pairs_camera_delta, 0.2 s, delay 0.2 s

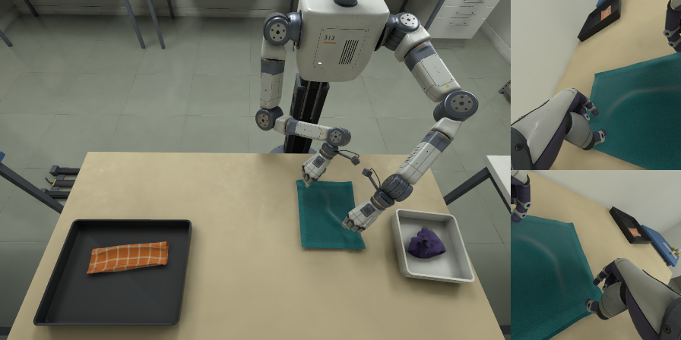R 235 51 1078, -4 56 83, -76 53 -39, 17, tips 15 24 124, 15 70 125, 6 43 74, -10 41 66, -21 39 60. L 360 200 987, -4 55 83, 84 -43 33, 18, tips 15 -24 124, 15 -70 125, 7 -44 74, -10 -40 66, -22 -40 59. Base. Camera 992, 2 -54 -84

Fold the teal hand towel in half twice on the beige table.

R: position x=-15 y=-8 z=+4 rotation rx=-1.3 ry=-6.3 rz=-9.9 grip=+1 thumb thumb_x=+0 thumb_y=-1 thumb_z=+0 index index_x=+0 index_y=+1 index_z=+0 middle middle_x=+0 middle_y=+0 middle_z=+0 ring ring_x=+0 ring_y=+0 ring_z=-1 little little_x=+0 little_y=+0 little_z=+0 | L: position x=+13 y=-39 z=+25 rotation rx=+0.9 ry=-8.4 rz=-10.4 grip=+1 thumb thumb_x=+0 thumb_y=+1 thumb_z=+0 index index_x=+0 index_y=+0 index_z=+0 middle middle_x=+0 middle_y=+0 middle_z=-1 ring ring_x=+0 ring_y=+0 ring_z=+0 little little_x=+0 little_y=+0 little_z=+0 | base forward=+0 left=+0 turn_left=+0.0
